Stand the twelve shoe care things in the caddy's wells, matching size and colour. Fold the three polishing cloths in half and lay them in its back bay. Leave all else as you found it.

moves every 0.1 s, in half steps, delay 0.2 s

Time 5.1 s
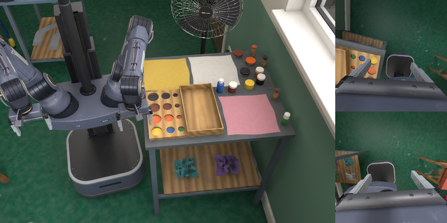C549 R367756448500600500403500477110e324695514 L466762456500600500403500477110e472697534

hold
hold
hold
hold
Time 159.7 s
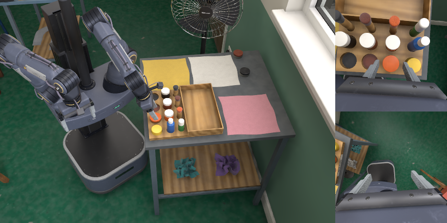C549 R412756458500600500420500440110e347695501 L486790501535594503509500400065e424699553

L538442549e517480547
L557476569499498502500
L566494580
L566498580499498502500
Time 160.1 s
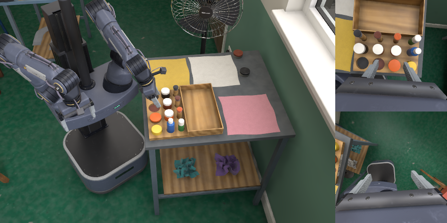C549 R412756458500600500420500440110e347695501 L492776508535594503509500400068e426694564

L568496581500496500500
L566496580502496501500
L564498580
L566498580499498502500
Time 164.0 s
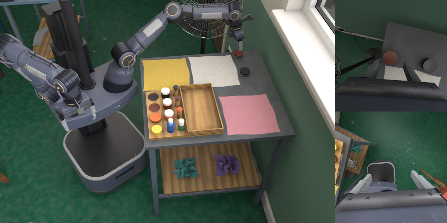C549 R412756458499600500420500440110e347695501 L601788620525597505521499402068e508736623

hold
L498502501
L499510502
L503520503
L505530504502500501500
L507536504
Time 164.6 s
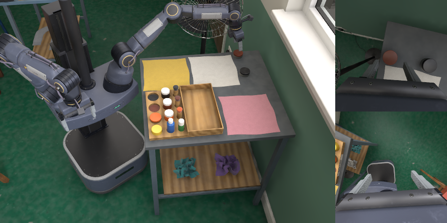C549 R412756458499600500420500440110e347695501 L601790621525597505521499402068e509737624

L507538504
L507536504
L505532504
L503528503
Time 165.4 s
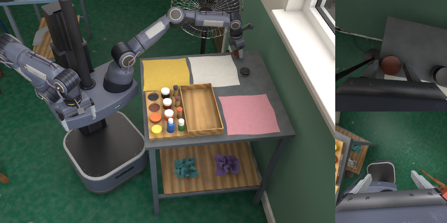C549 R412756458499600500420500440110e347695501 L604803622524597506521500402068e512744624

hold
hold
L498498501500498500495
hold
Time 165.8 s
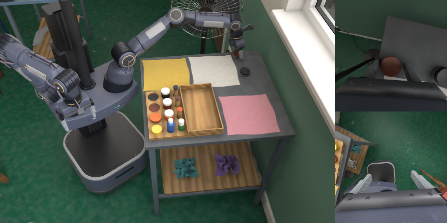C549 R412756458499600500420500440110e347695501 L604804622524597506521500402068e512744624

L498498499500500500500
hold
L498496501500500500495
hold
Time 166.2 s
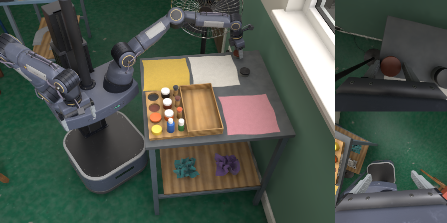C549 R412756458499600500420500440110e347695501 L604804622524597506522500402063e512744624

L498498501500500500495
L498498499
L498498499500500500495
hold
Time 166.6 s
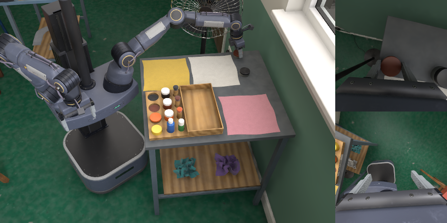C549 R412756458499600500420500440110e347695501 L604804622524597506522500402055e512744624

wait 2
L492478500
L486456498
L478432496
L470420487
L453426469
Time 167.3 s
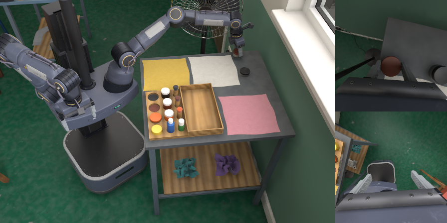C549 R412756458499600500420500440110e347695501 L603800622524597506522501402054e511742624

L436444454500502500500
L426464440e440426505
L424480434500504500500e440430497
L421488429e442436491
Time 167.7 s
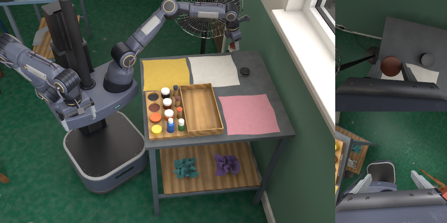C549 R412756458499600500420500440110e347695501 L594785616524597506521501402054e502729626

L421490430498502501500e446444484
L422488431498502501500e448446478
L423488429e448446470
L421488429500504500500
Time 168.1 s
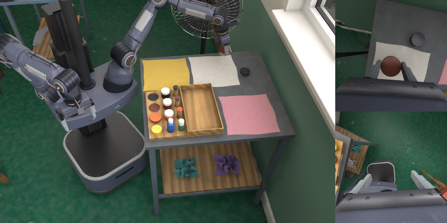C549 R412756458499600500420500440110e347695501 L577783602524597506520501402054e490715624

L424488432
L422490431
L421490430499502502500
L422492431499504502500
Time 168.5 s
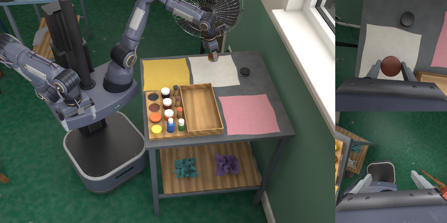C549 R412756458499600500420500440110e347695501 L561781587525597505517501402054e478704617

L422494431e424452392
L422496431498504499500e421464393
L423496429e428478420
L422498431500502500500e437488446
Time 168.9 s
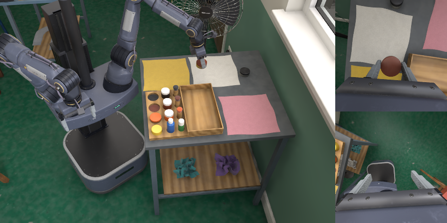C549 R412756458499600500420500440110e347695501 L544780572524597505516501401054e464693599

L422500431500502500500
L424500432499504502500
L424500434
L424500434500502500500e450502479
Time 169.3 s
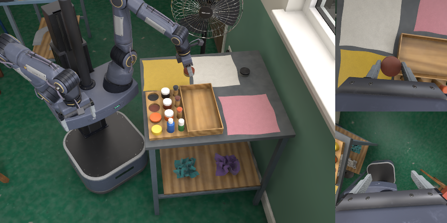C549 R412756458499600500420500440110e347695501 L527780557525597504514501401054e448690585

L421500430500504500500
L424500432
L424502432498502501500
L422502431498502501500
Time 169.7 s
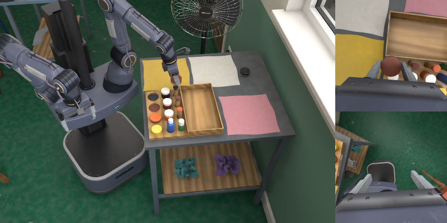C549 R412756458499600500420500440110e347695501 L510780542525597504512501401054e437690580

L424502432
L428512435500504500500
L434528441
L458548465
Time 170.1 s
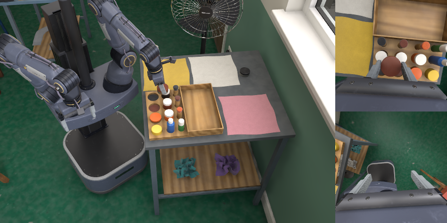C549 R412756458500600500420500440110e347695501 L494781527525597503511500401054e427692574

L485564487
L498560499
L501544502
L501522502
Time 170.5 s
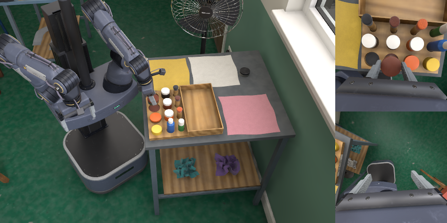C549 R412756458500600500420500440110e347695501 L484791519525597503509501400054e422695566

hold
L499498502
hold
hold
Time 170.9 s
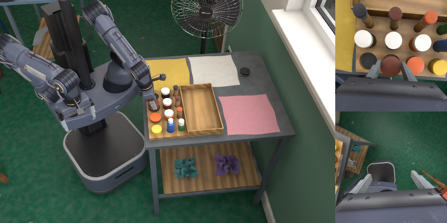C549 R412756458500600500420500440110e347695501 L484797519524597503509501400054e423696562

hold
L501500502
L503500503
hold
hold
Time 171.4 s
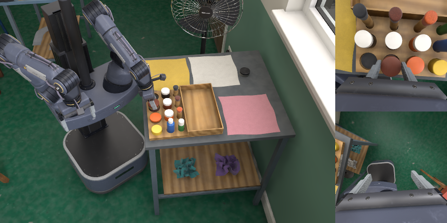C549 R412756458500600500420500440110e347695501 L484797519525597503509501400054e423696562

hold
L499502502
L499504502
L499506502
L500506500
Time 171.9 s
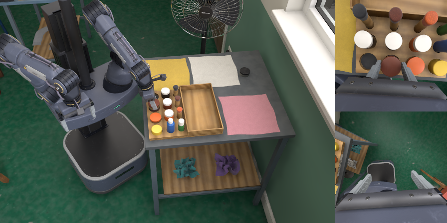C549 R412756458500600500420500440110e347695501 L485797519525597503509501400054e423696562

L500506500
hold
hold
L499500502
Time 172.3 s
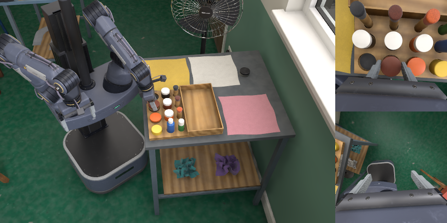C549 R412756458500600500420500440110e347695501 L485799519525597503509501400054e424696561

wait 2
L499500502498500501500
L499502502
L501506502
L499508502
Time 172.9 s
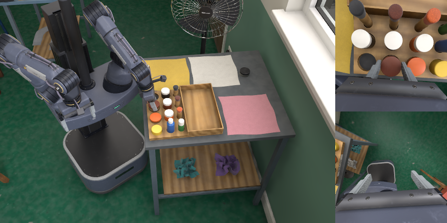C549 R412756458500600500420500440110e347695501 L485799519524597502509500400054e424696561

L499508502
L499506502
L499504502
L499504502
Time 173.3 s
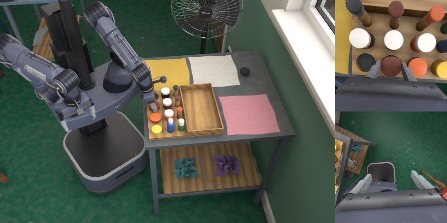C549 R412756458500600500420500440110e347695501 L485801519524597502509500400054e425696560

hold
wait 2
L499498502500500500510
L499498502500500500508
hold
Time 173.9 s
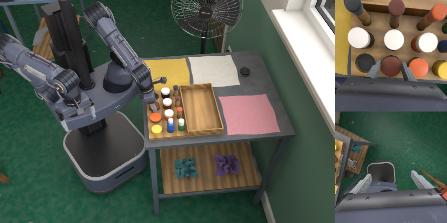C549 R412756458500600500420500440110e347695501 L485802519524597502509500400054e425696559

hold
hold
hold
hold
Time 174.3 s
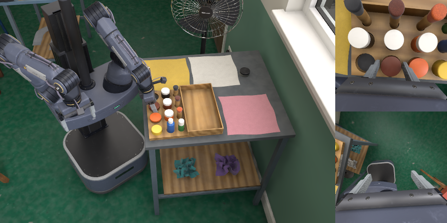C549 R412756458500600500420500440110e347695501 L485802519524597502509500400062e425696559

hold
L499480502500500500503
L498456501
L496430501
L499416504
L511412512
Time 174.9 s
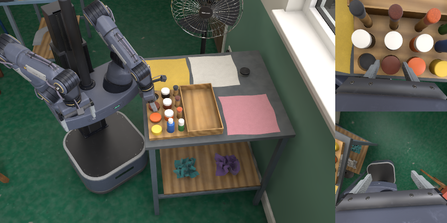C549 R412756458500600500420500440110e347695501 L484797519524597502509500400062e424695562

L529418521
L556448537500502500500
L579478551
L590494556500502500500
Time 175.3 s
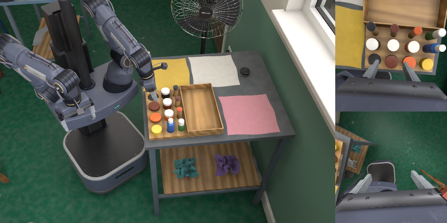C549 R412756458500600500420500440110e347695501 L487779521524597502509500400065e424693573

L590496556501502498500
L589496558501504498500
L586496555
L588496555
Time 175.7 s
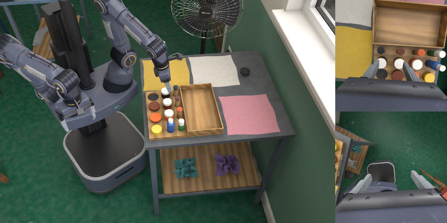C549 R412756458500600500420500440110e347695501 L505777531524597501507500400065e436691577

L586496555501502498500
L587498557
L588498555501502498500
L588498555500504500500
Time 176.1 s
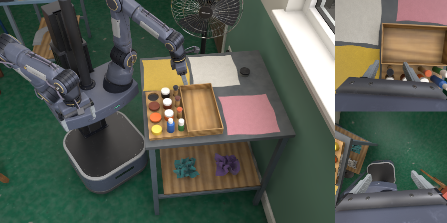C549 R412756458500600500420500440110e347695501 L525776542524597501505500400065e449690581

L588500555
L587500557501502498500
L588502555501502498500
L588502555
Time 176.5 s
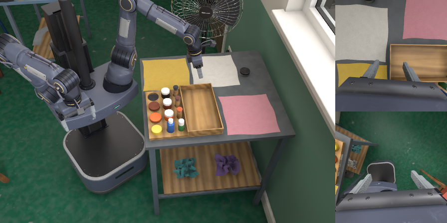C549 R412756458500600500420500440110e347695501 L544776554524597500503500400065e462692581

L587504557501502498500
L587504559
L585504557500502500500
L587504557
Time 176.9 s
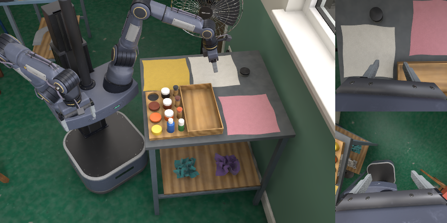C549 R412756458500600500420500440110e347695501 L566777566524597500500500400065e478699573

L587506557501502498500
L588510553
L586516547499502498500
L578530534
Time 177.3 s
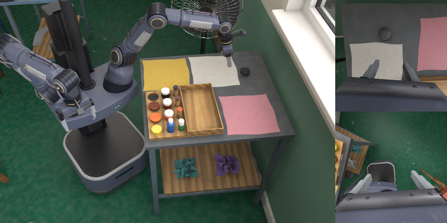C549 R412756458500600500420500440110e347695502 L583778576524597500499500400065e492707571

L563538519
L548536506
L532528503
L515514500
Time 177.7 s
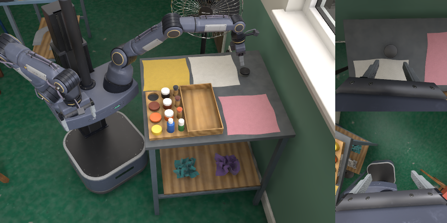C549 R412756458500600500420500440110e347695502 L600784583524597499498500400065e508722573

hold
hold
hold
hold
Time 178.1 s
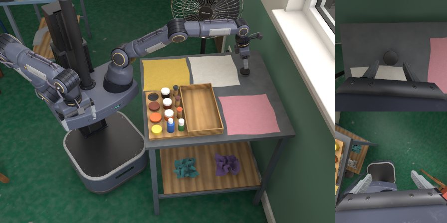C549 R412756458499600500420500440110e347695502 L604789583524597499498500400065e512727573

hold
hold
L496494499
hold
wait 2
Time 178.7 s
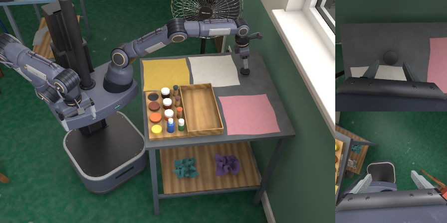C549 R412756458499600500420500440110e347695502 L604788583525597499498500400065e512727573

L499506502
L499514502
L502526501
L504532499
L506536502e513522491
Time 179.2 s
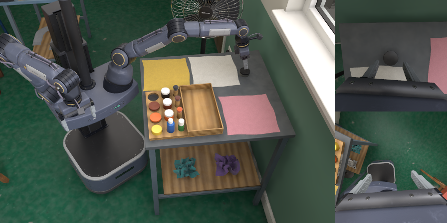C549 R412756458499600500420500440110e347695502 L604790583525597499498500400065e512727573

L508536502
L506536502502500501500
L504530501
L502522501
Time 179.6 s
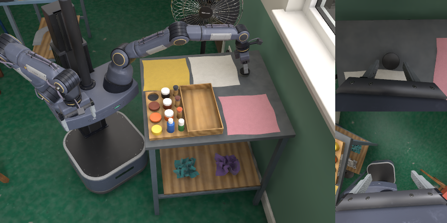C549 R412756458499600500420500440110e347695502 L606798583524597499498500400065e514732572

L502514501
L500506500
hold
hold
